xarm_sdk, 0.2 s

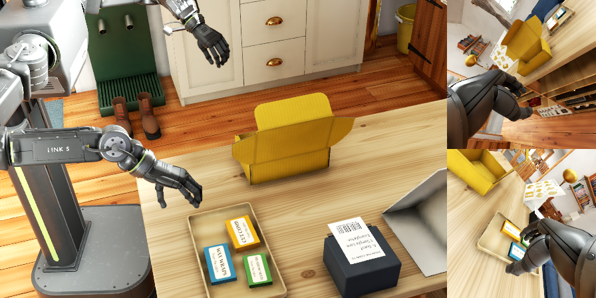R 441 -476 120, 11 -13 -99, 99 5 10, 62, tips 13 2 105, 18 76 105, 4 76 105, -11 77 102, -23 78 91. L 506 85 155, 26 -5 -96, -62 76 -21, 31, tips 12 -17 104, 18 -60 105, 3 -61 105, -11 -61 102, -23 -62 92. Base. Camera 603 -1282 896, -5 78 -62, 100 2 -7
right.set_servo_cartesian([440.6, -476.4, 120.4, 174.0, 7.8, 92.3])
right.set_gripper_position(650)
right.move_thumb(12.6, 2.0, 104.6)
right.move_index(17.9, 76.2, 105.1)
right.move_middle(3.6, 76.4, 105.2)
right.move_ring(-10.5, 76.9, 102.1)
right.move_little(-23.0, 77.9, 90.7)
left.set_servo_cartesian([506.3, 84.6, 155.3, -167.8, 9.8, -138.9])
left.set_gripper_position(322)
left.move_thumb(12.2, -17.5, 104.1)
left.move_index(18.0, -60.4, 105.5)
left.move_middle(3.0, -60.8, 104.9)
left.move_ring(-10.9, -60.8, 102.3)
left.move_little(-23.1, -62.5, 91.8)
base.move(0.0, 0.0, 0.0)

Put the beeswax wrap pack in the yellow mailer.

right.set_servo_cartesian([439.9, -476.4, 120.7, 174.0, 7.8, 92.3])
right.set_gripper_position(647)
right.move_thumb(12.6, 1.8, 104.4)
right.move_index(17.9, 76.3, 105.1)
right.move_middle(3.7, 76.0, 104.9)
right.move_ring(-10.4, 77.0, 101.8)
left.set_servo_cartesian([505.7, 84.6, 155.7, -167.8, 9.9, -138.9])
left.set_gripper_position(317)
left.move_thumb(12.3, -17.1, 103.9)
left.move_index(18.0, -60.3, 105.5)
left.move_little(-23.0, -62.2, 91.8)
base.move(-13.0, -39.0, 4.1)
